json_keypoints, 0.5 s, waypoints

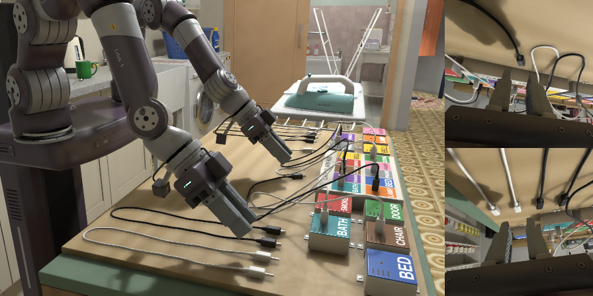R 561 -325 74, 71 -1 -71, -2 100 -2, 26. L 567 20 71, 70 7 -71, -9 100 0, 26. Base. Camera 701 -860 390, -30 90 -32, 95 32 0
{"right": {"points": [475.7, -324.2, 158.5, 561.0, -347.7, 74.3, 560.3, -302.2, 73.2]}, "left": {"points": [482.5, 12.3, 156.5, 564.4, 42.9, 71.1, 568.7, -2.6, 71.2]}, "base": [0.0, 0.0, 0.000]}

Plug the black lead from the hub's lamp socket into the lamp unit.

{"right": {"points": [477.2, -323.8, 156.8, 561.6, -347.2, 71.6, 561.9, -301.7, 71.6]}, "left": {"points": [482.5, 12.9, 156.6, 564.5, 43.3, 71.3, 568.6, -2.2, 71.3]}, "base": [0.1, -0.1, 0.000]}
